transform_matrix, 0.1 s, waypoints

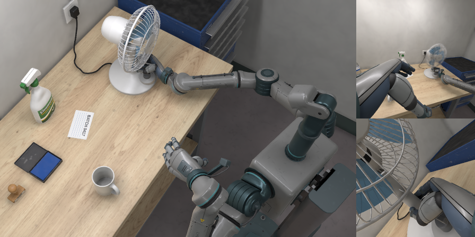R 789 43 90, 67 73 -12, 74 -67 1, 27, tips 13 32 120, 20 73 124, 4 75 124, -12 77 120, -27 72 108. L 268 272 361, 33 -61 -72, -94 -30 -18, 93, tips 15 10 122, 21 -103 119, 4 -105 123, -13 -106 119, -28 -102 98. Camera -88 747 1517, 34 -39 -85, -70 -72 5
right matrix: 0.075 0.738 0.671 0.789 0.097 -0.675 0.732 0.043 0.992 0.010 -0.122 0.090; gripper: 0.027; thumb: 0.013 0.032 0.120; index: 0.020 0.073 0.124; middle: 0.004 0.075 0.124; ring: -0.012 0.077 0.120; little: -0.027 0.072 0.108
left matrix: 0.104 -0.937 0.333 0.268 -0.738 -0.297 -0.605 0.272 0.666 -0.183 -0.723 0.361; gripper: 0.093; thumb: 0.015 0.010 0.122; index: 0.021 -0.103 0.119; middle: 0.004 -0.105 0.123; ring: -0.013 -0.106 0.119; little: -0.028 -0.102 0.098

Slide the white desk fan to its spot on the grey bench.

right matrix: 0.075 0.744 0.664 0.744 0.084 -0.668 0.739 0.093 0.994 0.000 -0.113 0.090; gripper: 0.012; thumb: 0.020 0.064 0.103; index: 0.020 0.041 0.115; middle: 0.005 0.057 0.119; ring: -0.012 0.070 0.119; little: -0.027 0.071 0.108
left matrix: 0.102 -0.937 0.334 0.266 -0.737 -0.297 -0.607 0.275 0.668 -0.184 -0.721 0.361
